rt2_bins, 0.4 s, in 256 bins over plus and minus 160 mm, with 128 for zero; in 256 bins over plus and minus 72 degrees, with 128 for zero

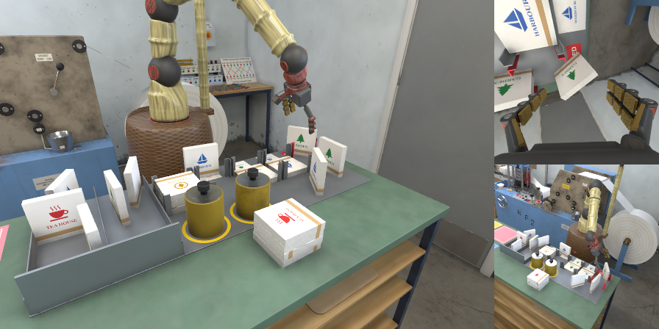R 429 385 153, -29 45 -84, -94 2 33, 124. Base. Camera 1180 -327 456, -76 48 -43, 53 85 1

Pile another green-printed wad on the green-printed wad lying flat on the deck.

0 119 143 131 149 101 171 16 128 128 128
